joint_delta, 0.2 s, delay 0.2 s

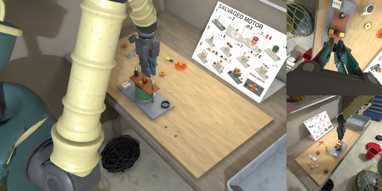R joints 157 3 16 116 -13 -44 -48, 638 -105 191, 0 -1 -100, 95 -32 0, 12. Torso joints 592. Base. Camera -227 -681 1068, 58 41 -70, 55 -83 -3

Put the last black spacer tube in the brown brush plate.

R504514485516487510488488 B500500500
